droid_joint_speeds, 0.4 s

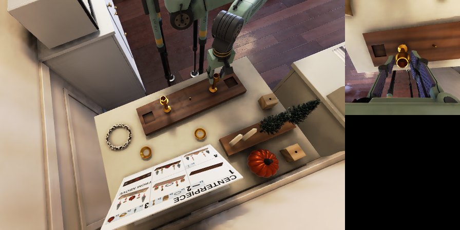R joints -89 107 69 131 -116 -94 125, 539 106 148, 0 0 -100, 16 -99 0, 39. Torso joints 618. Base. Camera 932 -61 754, -37 -6 -93, 12 99 -12

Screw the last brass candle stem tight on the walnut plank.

[-0.04, 0.11, 0.03, 0.00, -0.05, 0.10, -1.98, 0.67, -0.002, 0.000, 0.000, 0.000]
